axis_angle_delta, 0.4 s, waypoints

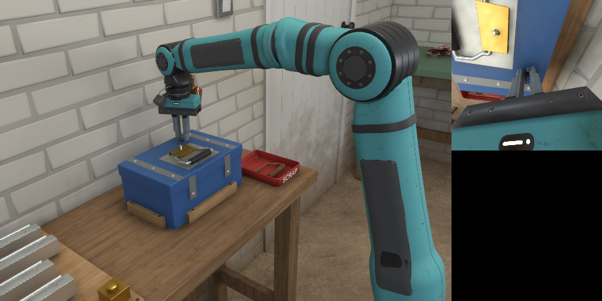R 754 -60 145, 0 0 -100, 91 41 0, 13. Camera -47 669 603, 60 -68 -43, -76 -64 -4

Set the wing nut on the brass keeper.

position: -1.1 1.2 1.6; gripper: 0.0
